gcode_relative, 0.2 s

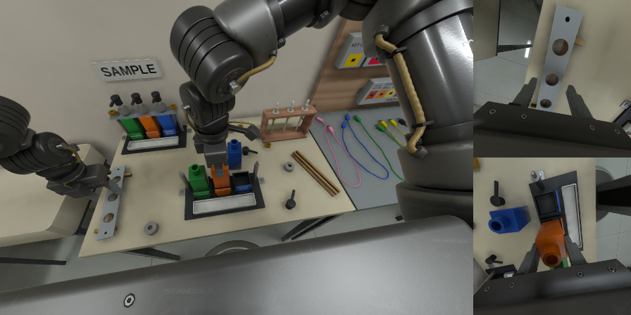R 370 3 944, 0 0 -100, -100 -1 0, 47. L 375 361 852, 0 0 -100, 11 -99 0, 59. Base. Camera 122 -11 1315, 58 -9 -81, -15 -99 0

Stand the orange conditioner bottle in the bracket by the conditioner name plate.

T1 G91 G1 X0.4 Y-1.0 Z-5.0 A0.0 B0.0 C0.0 S43.9
